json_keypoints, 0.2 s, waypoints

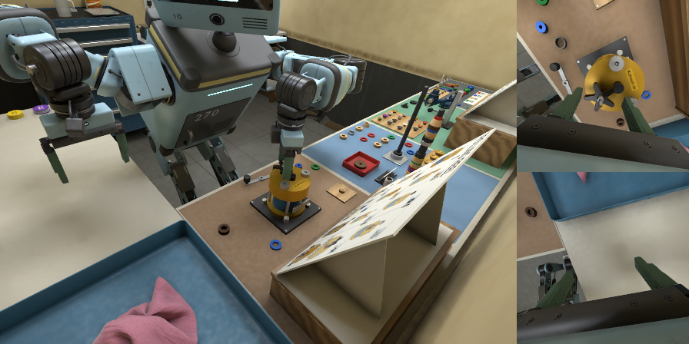R 295 -439 211, 0 0 -100, 0 -100 0, 110. L 470 -38 140, 0 0 -100, 79 -61 0, 72. Base. Camera 862 -513 577, -57 55 -61, 66 75 6
{"right": {"points": [294.6, -439.2, 330.7, 294.7, -374.2, 210.8, 294.6, -504.2, 210.7]}, "left": {"points": [470.7, -38.1, 260.0, 506.6, -66.4, 140.0, 433.9, -10.5, 140.1]}, "base": [0.0, 0.0, 0.000]}

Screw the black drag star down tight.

{"right": {"points": [294.5, -439.2, 330.7, 294.7, -374.1, 210.7, 294.6, -504.1, 210.7]}, "left": {"points": [472.0, -36.2, 260.0, 515.9, -44.7, 139.6, 425.7, -27.8, 140.5]}, "base": [0.0, 0.2, 0.000]}
